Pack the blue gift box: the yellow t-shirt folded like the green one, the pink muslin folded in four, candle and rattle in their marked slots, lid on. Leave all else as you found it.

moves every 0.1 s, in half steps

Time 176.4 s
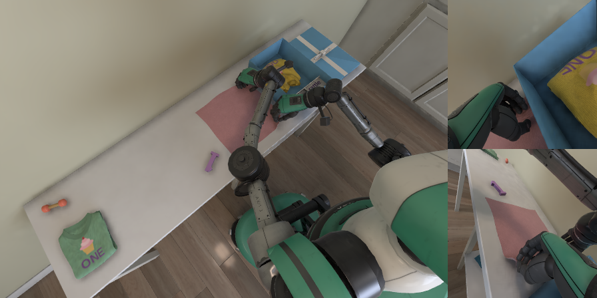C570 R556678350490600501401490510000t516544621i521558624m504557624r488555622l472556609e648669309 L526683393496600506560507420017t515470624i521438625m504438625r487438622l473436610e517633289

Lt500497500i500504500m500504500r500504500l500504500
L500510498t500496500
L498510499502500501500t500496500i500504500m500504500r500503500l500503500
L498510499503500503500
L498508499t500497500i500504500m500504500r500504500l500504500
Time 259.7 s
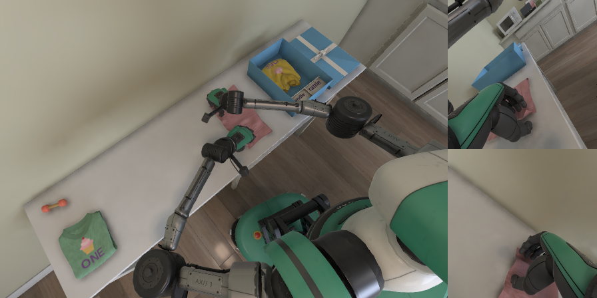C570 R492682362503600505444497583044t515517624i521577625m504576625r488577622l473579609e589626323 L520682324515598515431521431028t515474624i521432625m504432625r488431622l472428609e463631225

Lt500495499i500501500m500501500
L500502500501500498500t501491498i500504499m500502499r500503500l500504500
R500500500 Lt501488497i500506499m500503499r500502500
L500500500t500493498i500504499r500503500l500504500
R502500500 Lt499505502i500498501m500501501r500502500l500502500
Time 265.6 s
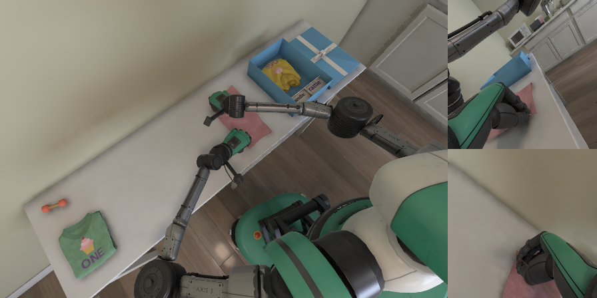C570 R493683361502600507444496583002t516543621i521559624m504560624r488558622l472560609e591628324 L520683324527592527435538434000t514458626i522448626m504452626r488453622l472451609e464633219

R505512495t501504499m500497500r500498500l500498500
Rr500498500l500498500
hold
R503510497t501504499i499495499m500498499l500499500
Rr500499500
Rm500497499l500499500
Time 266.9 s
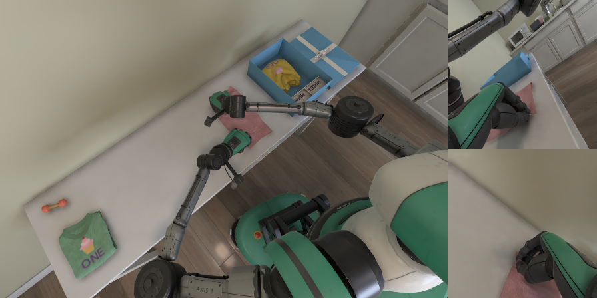C570 R494683360502600507444496583000t515543622i521557625m504557625r488553622l472555609e591628325 L520683324527592527435538434000t514458626i522448626m504452626r488453622l472451609e464633219

R506496501 L505486503
R507484504r500499500 L505476505
R508470506t501507498 L508470506
R510464506l500499500 L510468508
R512466507i499493498m501496499 L512468507
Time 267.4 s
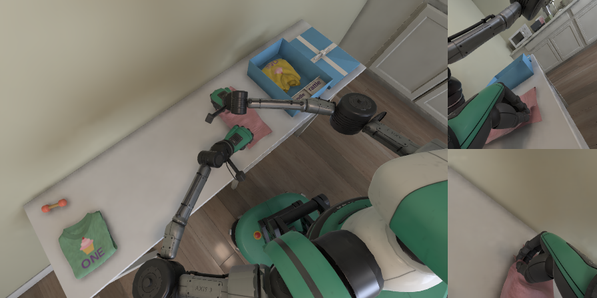C570 R495679361502600506444496583000t515543622i521557625m504557625r488552622l472554609e593626327 L522677325527592527435538434000t514458626i522448626m504452626r488453622l472451609e463632220

R513470511t501508497 L513470511
R516472517r500499500 L518474514
R519474518m500495498l500499500 L520474516
R521474518 L520474514
R521474518i500492497 L518474514
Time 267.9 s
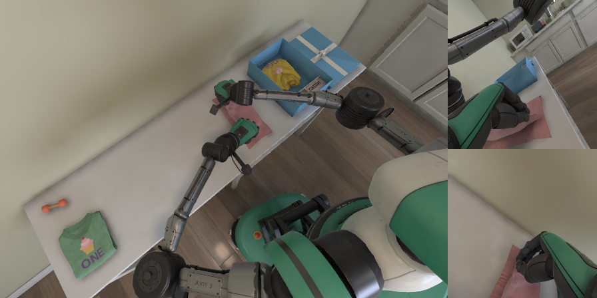C570 R499672365503600506444496583000t515543623i521557625m504556625r488551622l472553609e597624330 L526670328526593527435538434000t514458626i522448626m504452626r488453622l472451609e463632225

R518476516 L518476514
R516482515 L513480511
R511486510 L510486508
hold
L502498501
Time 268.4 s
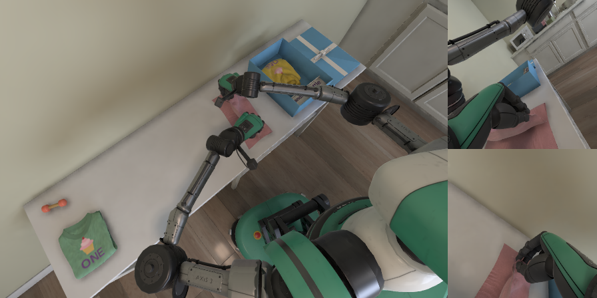C570 R503667368503600506444496583000t515543623i522556625m504556625r488551622l472553609e600622332 L529666331526593527435538434000t514458626i522448626m504452626r488453622l472451609e464632228

Le499494502
hold
hold
hold
R500498500
R502496501 L502496501
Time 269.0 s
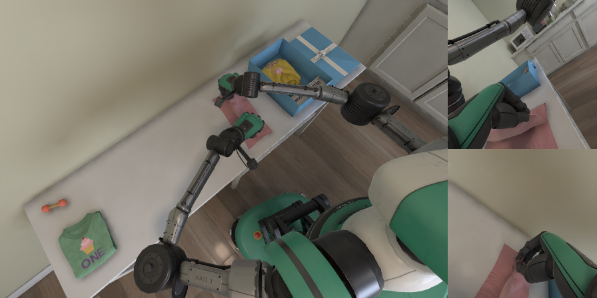C570 R503667368503600506444496583000t515543623i522556625m504556625r488551622l472553609e600622332 L529666331527592527435538434000t514458626i522448626m504452626r488453622l472451609e464631228

R508490506 L507492504
R515486511 L513486509
R520480516500500502500e522484513 L517482512
R523478517e524486513 L520478514
R523474519 L520476516
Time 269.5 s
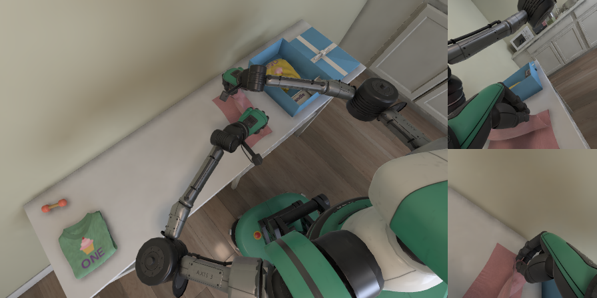C570 R507663371502600506444496583000t515543623i522556625m504556625r488551622l472553609e604620334 L533662334526593527435538434000t514458626i522448626m504452626r488453622l472451609e464631232

R523476517 L520476516
R521476518 L520478514
R521476520 L520478514
R523476519 L520478516
R526482521 L523482517
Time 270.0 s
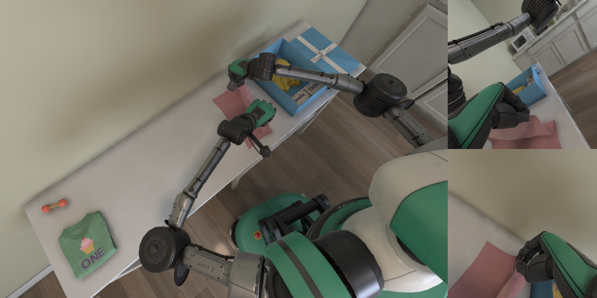C570 R512657376502600506444496583000t515543623i522556625m504556625r488551622l472553609e609618336 L538657338527592527435538434000t514458626i522448626m504452626r488453622l472451609e465631238

R526488521 L526490521
R526494522 L528494522
R528494522 L530496523
R528496522 L530494523
R528494522 L530494523
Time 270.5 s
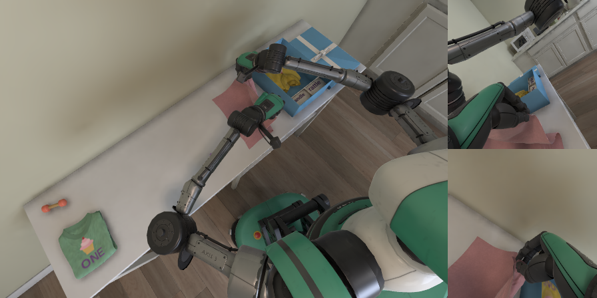C570 R519656382502600506444496583000t515543623i522556625m504556625r488551622l472553609e614618338 L545655344526593527435538434000t514458626i522448626m504452626r488453622l472451609e468632247

R526500521500500502500 L528498522
R525508519 L526508521500500498500
R523516517e522502505 L525516519e512504524
R521520518 L523522517
R518520516 L523522517
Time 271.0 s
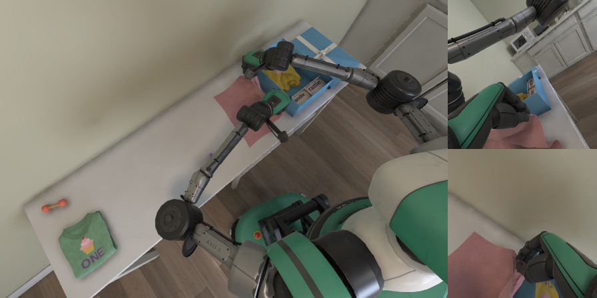C570 R525659387501600507444495583000t515543623i522556625m504556625r488551622l472553609e620619339 L551659349527592527435538434000t514458626i522448626m504452626r488453622l472451609e472633254

R520524516 L523524517
R518520514 L522520515
R515516511 L515514511
R507508504 L508508506
R502504501
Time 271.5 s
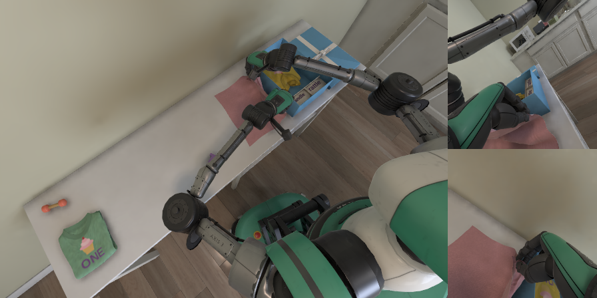C570 R528663389501600507444495583000t515543623i522556625m504556625r488551622l472553609e623621339 L555663352527592527435538434000t514458626i522448626m504452626r488453622l472451609e475635258

hold
L502500500
L502500500
hold
hold
R497500495 L495500495
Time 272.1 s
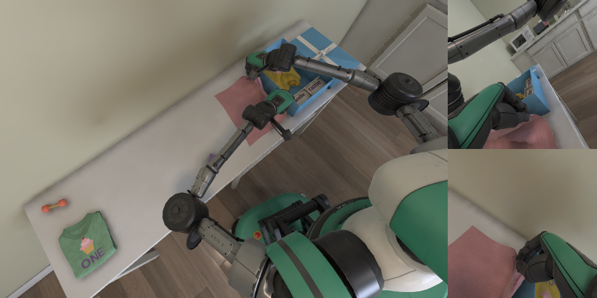C570 R528663389501600507444495583000t515543623i522556625m504556625r488551622l472553609e623621339 L555663352527592527435538434000t514458626i522448626m504452626r488453622l472451609e475636258

R491500490 L489500490
R486502485 L484502483
R482502484 L481502480
R481504482 L478502479500500502500
R481502482501500498500 L478502479
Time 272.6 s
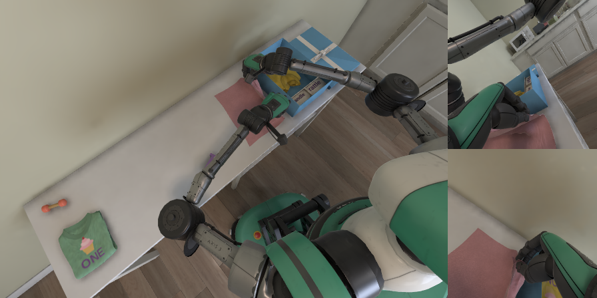C570 R525664386501600507444495583000t515543623i522556625m504556625r488551622l472553609e620622339 L551663348527592527435538434000t514458626i522448626m504452626r488453622l472451609e473635253

R481502482 L481502480
R479502482 L481504480
R480508484 L481508480
R480512484 L479512482
R482514486 L479514482
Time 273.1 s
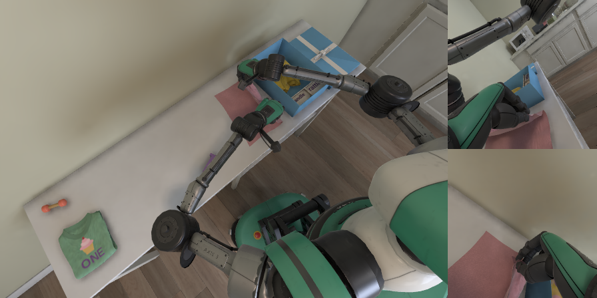C570 R520665382502600507444495583000t515543623i522556625m504556625r488551622l472553609e616622338 L546665343526593527435538434000t514458626i522448626m504452626r488453622l472451609e469635247

R482514486 L480514484
R480514486 L480516484
R480514486 L482514484
R482516486 L479516482
R483516488e485500496 L482516484
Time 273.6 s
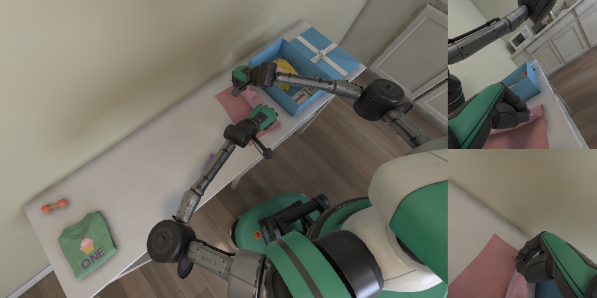C570 R515669378502600507444495583000t515543623i522556625m504556625r488551622l472553609e612624336 L541669339526593527435538434000t514458626i522448626m504452626r488453622l472451609e467635241

R483516488 L480516484
R483514488 L482516486
R485516487 L480516484
R483516488 L482516486t502483494
R483516488 L480516486e493492479
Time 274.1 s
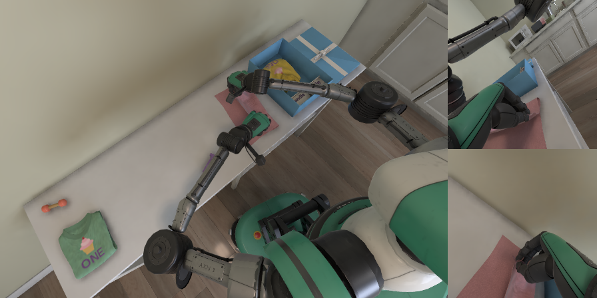C570 R511673375502600507444495583000t515543623i522556625m504556625r488551622l472553609e608625335 L536673336526593527435538434000t514457625i521450626m504451626r488453622l472451609e466636235

R485516489 L480518486
R483514488 L480518486
R485514489 L482518484
R487512491 L485512487
R490508494 L487508491
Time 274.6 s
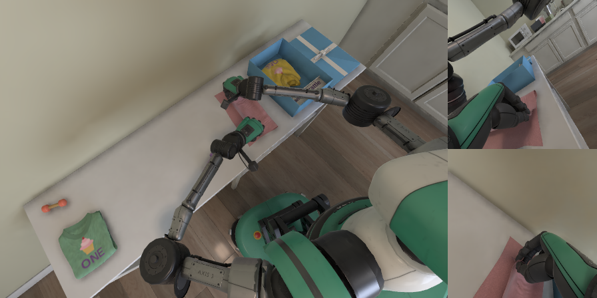C570 R507677373502600507444495583000t515543623i522556625m504556625r488551622l472553609e604627333 L531677332526592527435538434000t514457625i521450626m504451627r488453622l472451609e465635230

R495504497
hold
L502500500
hold
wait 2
R498502499 L498502499
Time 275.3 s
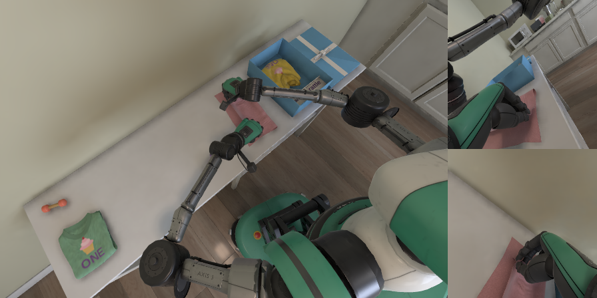C570 R506678372502600507444495583000t515543623i522556625m504556625r488551622l472553609e603627332 L530678332527593527435538434000t514457625i521450626m504451627r488453622l472451609e465635230

R497504497 L495504497
R495506495 L493506496
R493506496 L490506494
R492508494 L490506494
R494508493 L490508494
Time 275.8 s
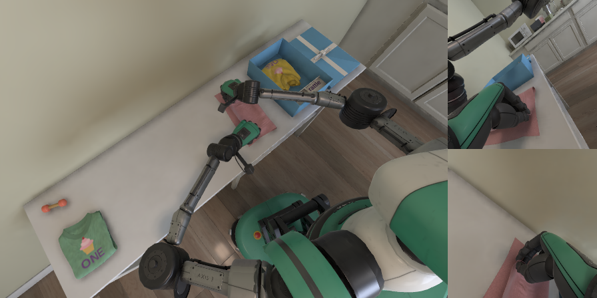C570 R504680371502600507444495583000t515543623i522556625m504556625r488551622l472553609e602627331 L528680331527593527435538434000t514457625i521450626m504451627r488453622l472451609e465635228

R494508493498502500500 L490508494
R493508496 L490508492
R492508494 L490506492
R492506494 L490506492
R495504495 L492506494
